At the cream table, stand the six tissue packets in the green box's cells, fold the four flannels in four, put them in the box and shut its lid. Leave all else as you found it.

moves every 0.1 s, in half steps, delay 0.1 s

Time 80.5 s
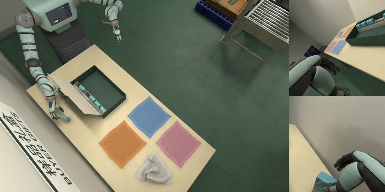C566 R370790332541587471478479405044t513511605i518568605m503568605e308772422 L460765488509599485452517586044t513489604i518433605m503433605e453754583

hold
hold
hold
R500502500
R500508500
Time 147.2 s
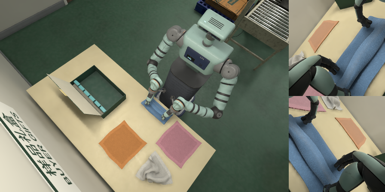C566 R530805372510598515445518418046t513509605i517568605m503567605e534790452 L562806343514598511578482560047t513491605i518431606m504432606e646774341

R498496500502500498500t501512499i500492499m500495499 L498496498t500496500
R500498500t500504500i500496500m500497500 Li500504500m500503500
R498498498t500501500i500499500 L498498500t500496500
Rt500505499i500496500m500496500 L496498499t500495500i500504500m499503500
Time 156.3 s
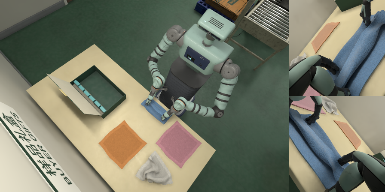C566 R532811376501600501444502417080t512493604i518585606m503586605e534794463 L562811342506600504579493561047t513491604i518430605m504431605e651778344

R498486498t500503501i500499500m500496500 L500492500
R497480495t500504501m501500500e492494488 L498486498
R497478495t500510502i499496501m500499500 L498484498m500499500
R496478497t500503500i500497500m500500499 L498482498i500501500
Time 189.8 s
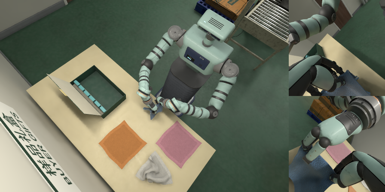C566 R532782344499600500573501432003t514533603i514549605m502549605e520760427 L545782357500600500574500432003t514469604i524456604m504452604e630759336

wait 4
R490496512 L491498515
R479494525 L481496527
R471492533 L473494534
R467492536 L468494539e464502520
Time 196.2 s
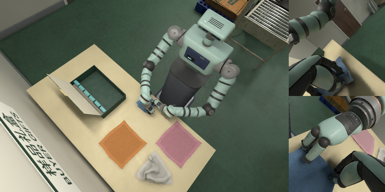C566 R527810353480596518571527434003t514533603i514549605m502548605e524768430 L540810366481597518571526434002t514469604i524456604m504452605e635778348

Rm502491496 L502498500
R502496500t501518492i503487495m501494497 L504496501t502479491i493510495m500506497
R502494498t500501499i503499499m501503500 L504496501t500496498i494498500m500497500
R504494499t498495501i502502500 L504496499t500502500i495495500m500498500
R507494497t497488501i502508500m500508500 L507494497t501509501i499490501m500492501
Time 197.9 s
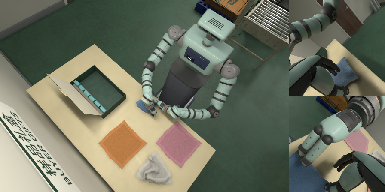C566 R530800348482597518567525430039t513513605i518565605m503565605e524764426 L546800359482597516576524440039t512487605i518435606m503434605e641773342

R476480497493526497500 L513480466497474493500
R472482499493526497500 L513480464497472493500
R472482497493528497500 L513480462495472493500
R474480497493528497500 L513480462496472491500
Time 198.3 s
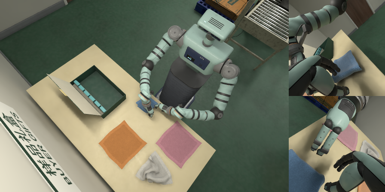C566 R525797347488598516554520418039t513513604i518565605m503565605e522764428 L548797351484598510587519454040t512487605i518435606m503434605e645771339

R474480497493526497500 L513480464496472491500
R474480497493528497500 L513480464495472493500
R474480499493528497500 L511482463497472493500
R474482499493528497500 L509484465497470493500
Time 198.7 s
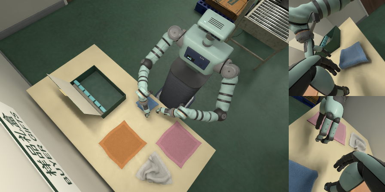C566 R519793346494599512535514407039t513513604i518565605m503565605e519764431 L551793342488599504596512474040t512487605i518435606m503434605e648767336

R474484499493526497500 L504486466497470493500
R476488497494528499500 L498488469499472496500
R478492498496528499500 L490494470499472496500e485500501
R480494500496528501500 L487496471501470496500
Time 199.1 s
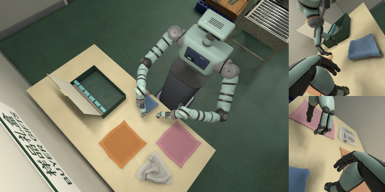C566 R513791345498600509515509402039t513513604i518565605m503565605e518764433 L551791334492600501600508496040t512487605i518435606m503434605e649764334

R480496500496528501500 L485496473500470498500
R482496499496528501500 L485496473498470498500
R482496499498528502500 L485496473498472498500
R482498501498528502500 L485498471500472498500
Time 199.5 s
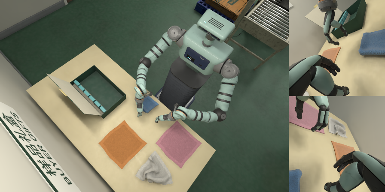C566 R508790344499600506491506401039t513513604i518565605m503565605e517765434 L547791327495600500598505521040t512487605i518435606m503434605e644763334

R482498501496528501500 L485498471500470498500
R482496501496528501500 L485496473500470498500
R480496498498528502500 L485496473500470498500
R482496499498530502500 L485496471498470498500
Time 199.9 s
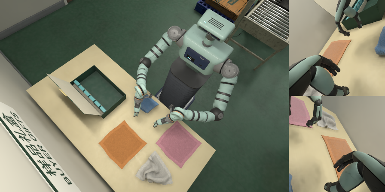C566 R504790343500600504472504404039t513513604i518565605m503565605e517766435 L543791321496600500591503540040t512487605i518435606m503434605e640762335

R482496499498530502500 L485496471498470498500
R482496501496528501500 L485496473500470498500
R480496500496528501500 L485498473500472498500
R480498500498528502500 L485496471498472498500
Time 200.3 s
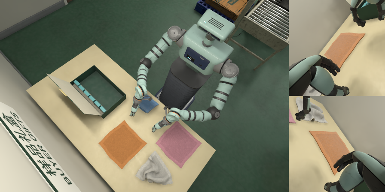C566 R500790343500600502451501413039t513513604i518565605m503565605e518766434 L540791314498600500580501560040t512487605i518435606m503434605e633760336

R484498499498526502500 L487496473498472498500
R488496500498522502500 L490496480500476498500
R492494500498516502500 L493496484500484498500
R496496501 L497498493500492500500
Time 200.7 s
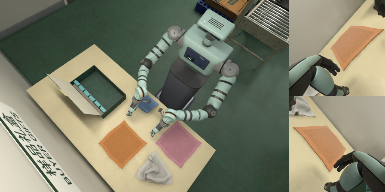C566 R496790342499600500435500424039t513513604i518565605m503565605e519765432 L537791308500600501566499575040t512487605i518435606m503434605e625757338

R500496502500502500500
hold
hold
L502496502 B501500500
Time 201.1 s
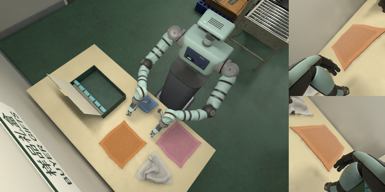C566 R495790342499600500434500425039t513513604i518565605m503565605e519765432 L536791307500600500565500576040t512487605i518435606m503434605e625757338

B507501499
B518501497
B530502496
B541503494
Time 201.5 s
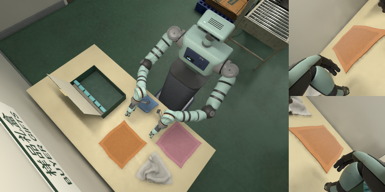C566 R492789340499600500434499425039t513513604i518565605m503565605e517765429 L533790305500600500566500575040t512487605i518435606m503434605e622757335

B548504493
B552504493
B551503493
B547503493
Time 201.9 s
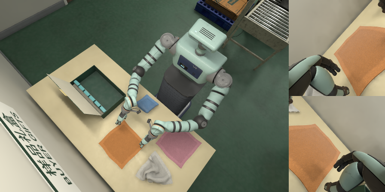C566 R476791323500600501433500426039t513513604i518565605m503565605e505765414 L516791288500600501568499574040t512487605i518435606m503434605e608757319

R504492509 B541503494
B532502495
B520501497
hold
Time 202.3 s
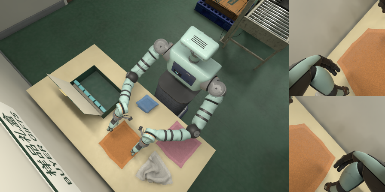C566 R464791313500600501431500427039t513513604i518565605m503565605e493765403 L504791276500600501569499573040t512487605i518435606m503434605e595757304

hold
hold
hold
hold
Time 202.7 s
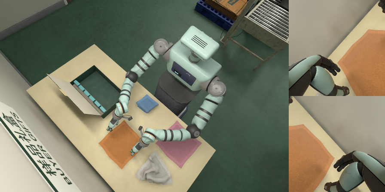C566 R465790314499600500431499427039t513513604i518565605m503565605e492765401 L504790277500600500569500573040t512487605i518435606m503434605e594757303

hold
hold
hold
R503496505 L503496505
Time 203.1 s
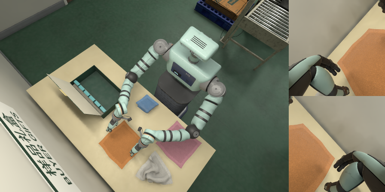C566 R464791313499600500431500427039t513513604i518565605m503565605e492765401 L503791276500600500569500573040t512487605i518435606m503434605e593757303

R500508500 L500506500
R497522493 L495520495
R494536489 L490536490
R492546486t500501500m500499500 L486546487t500499500m500501500
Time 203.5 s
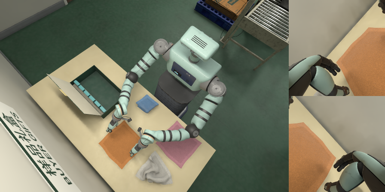C566 R463794312499600500431500427039t513513604i518565605m503565605e493765401 L503795275500600500569500573040t512487605i518435606m503434605e593758304

R492548486498500500500 L486548487
R494546491498502500500 L490546490498502502500
R495540495 L493538493
R498532498 L496530497
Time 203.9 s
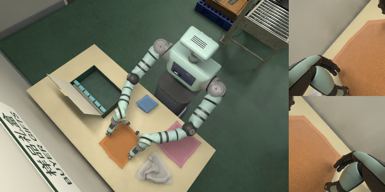C566 R461807308500600500431500428038t513514604i518565605m503565605e495765398 L499807272500600500569500572038t513486605i518435606m503435605e588759308

R502522500 L500520498
R502512502 L504512503
R502504502 L504504503
hold
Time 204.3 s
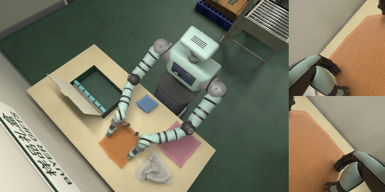C566 R461811308500600500431500428038t513514604i518565605m503565605e496766398 L499811272500600500569500572038t513486605i518435606m503435605e587760309

L502496502
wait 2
L502498502
R502498502
R502500502 L504498503
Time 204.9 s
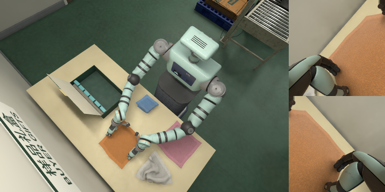C566 R461811308500600500431500428038t513514604i518565605m503565605e496766398 L499811272500600500569500572038t513486605i518435606m503435605e587760309

L504500503
R504498503 L502502502
R502498502 L502502502
R502500502 L504500503
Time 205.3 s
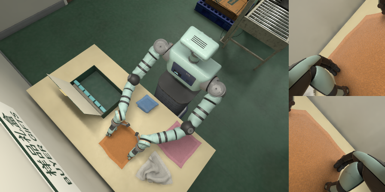C566 R461811308500600500431500428038t513514604i518565605m503565605e496766398 L499812272500600500569500572038t513486605i518435606m503435605e587760309

Rt500502500i500498500m500498500 L504500503t500498500i500503500m500502500
Rt500504500m500499500 Lt500494499i500505499
R502500502t501511498i500494499m500497499 L502500500t501488498i499508499m500504499
Rt501517496i500489498m500494498 Lt501484497i499510498m500505499
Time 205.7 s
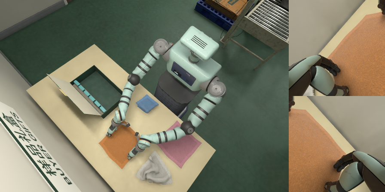C566 R461812308500600500431500428036t513515605i518564605m503563605e496766398 L499812272500600500569501572035t513485605i518437605m503437605e587761309

R502500502t501514497m500494499 L504500503t501490498i500507499
Rt500506499i500496500 L504500503t500497500i500503500m500503500
R502498502t500499501 L502500502t500502501
R502500502t499496502m500499501 L502500502t500503502
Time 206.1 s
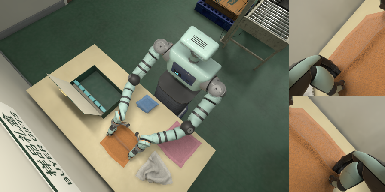C566 R461812308500600500431500428013t514530602i518554604m503558604e497766397 L499812272500600500569501572016t513472602i518445604m504442604e587761310

Rt499496502i500501501 L504502503t500503501
R502500502t499496501 Lm500501501
R502502502m500499501 Lt500503501
Li500499501
Rt500498501 Lt499503501
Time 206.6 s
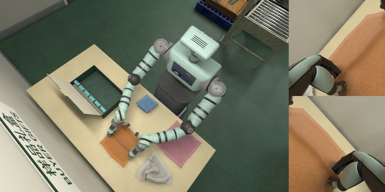C566 R461812308500600499431499428017t513526603i518555605m503557605e497766397 L499812272499600499569501572018t513474604i517445605m504443605e587761310

Rt500497501i500502500m500501500 Lt499504500i500498500
Rt500494501i500504500m500502500 Lt500506500i500496500m500498500
Rt500493501i500505501m500503500 Lt500507500i500495500m500497500
Rt500493501m500503501 Lt500506501
Rt500493501i500504501m500504501 Lt500506501i501496501m500497501
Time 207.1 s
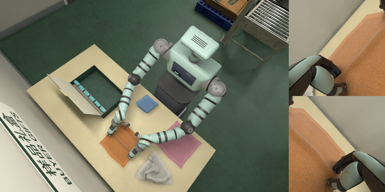C566 R461812308500600499431499428023t513523604i517558605m504558605e497766397 L499812272500600499569501572024t513478603i517442605m504442605e587761310

Li501496501m500497501
R502502502t500494500i501503500 Lt500505501
Rt500499500i500501500m500501500 Lt500500501i500500501m500501501
Rt500506499i500497499m500498499 Lt500495500i500503500m500502500
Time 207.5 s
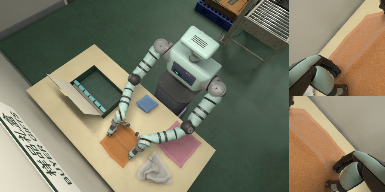C566 R461812308500600500431499428029t513518604i518560605m504560605e497766397 L499812272500600499569501572028t513481604i518440605m504440605e587761310

Rt501512498i500493499m500496499 L502502500t501487497i499508498m500504499
Rt501518496i500489498m500494499 Lt501483495i499511497m500506498
Rt502521493i500487496m500493498 Lt501485496
R502502502t502518493i499488496m500494498 L502500502t501490497i500507498m500504499
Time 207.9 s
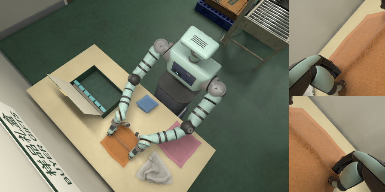C566 R461813308500600500431499428010t513531602i518552604m504556604e497766397 L499813272500600500569501572010t514469602i517448604m504445604e587761310

Rt501509497i499493498 Lt500495499
Rt500504499i500496499m500499501 Lt500498500i500503500
R502500502t500501500i500497500 L504500503t500501501i500502500m500500501
R502502502t500499501i500498500 L502502502t499503501i500501500
Rt499497501i500499500m500501501 Lt499504501i500500501m500500501
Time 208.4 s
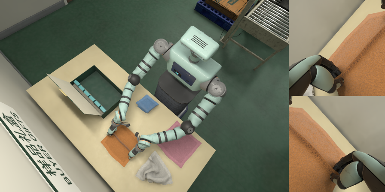C566 R461813308500600499431499428004t514534602i517550604m504552603e497766397 L499813272500600499569501572005t514467602i517450604m504448604e587761310

Rt499496501i500500501 Lt499505502i500499501
R500504502t499496502m500501501 Lt500503502
Rt500496502i500501501 Lt500501501i501500500
Rt500496502m500500502 L502504502t500498500i500501500m500501501
Rt500499501i501500500m500501501 Lt500493498i500505499m500503500
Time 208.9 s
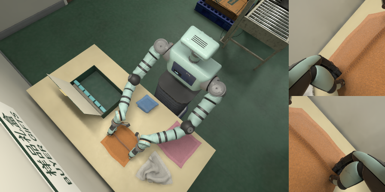C566 R461813308500600499431499428007t513531603i517550604m504552604e497766397 L499813272499600499569501572007t513469603i518450604m504448604e586760310

Rt501506498i500495499m500499500 Lt501491497i500506498m500504499
R502504502t501511496i500492497m500497499 Lt501493497
Rt501512495i499491497 L502502502t501492497i500506498m500503499
Rt502517493i499489495m500495498 Lt501485494i499510497m500505499
R501502504t502519492i499487495m500495498 Lt502481492i499513495m500506498
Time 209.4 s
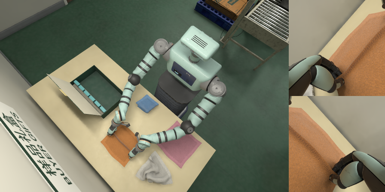C566 R461813308500600499431499428003t513533603i518548604m504550604e497766397 L499813272500600499569501572003t513467603i518452604m504451604e586761310

R501502504t502521490i500486494m500495498 Lt502479490i499514494m500506497
Rt503521489i500485493m500495498 Lt503478489i499515493m500507497
Rt502521489i499484493
Rm500495498
